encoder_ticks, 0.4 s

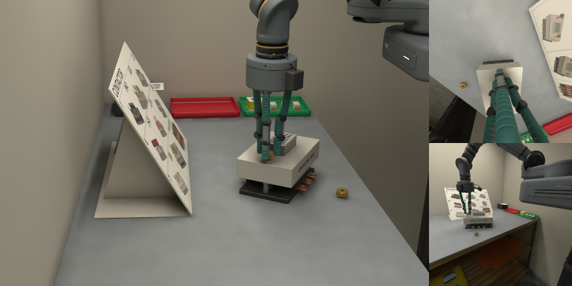R joints 5 -49 48 97 -10 41 -64, 500 267 956, 0 0 -100, 99 14 0, 23. Torso joints 877. Base. Camera 722 1446 1427, -9 -93 -36, -100 9 1
2102,1487,2592,3151,1931,2515,1315,23,877,0,0,2048

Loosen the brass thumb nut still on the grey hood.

2117,1467,2596,3137,1924,2529,684,17,877,0,0,2048
